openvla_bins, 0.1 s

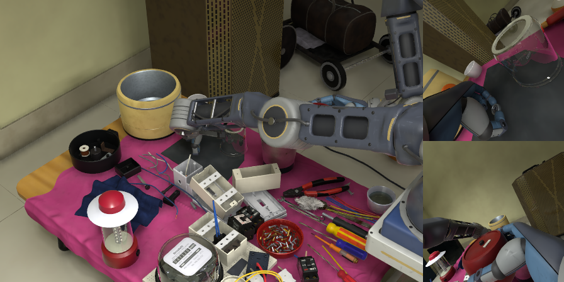R 244 -52 1359, -85 46 -26, -51 -58 64, 81, tips 12 -10 103, 17 86 105, 3 85 106, -11 84 102. L -40 20 1616, 2 77 64, -3 64 -77, 8, tips 15 -22 91, 15 -49 91, 5 -37 54, -8 -34 49. Camera 1300, -2 -77 -63

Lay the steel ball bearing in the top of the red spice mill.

128 128 128 128 128 128 216 128 128 128 128 128 128 128 128 128 128 128 128 128 127 127 128 128 128 0 128 128 128 128 128 128 128 128 128 128 128 128
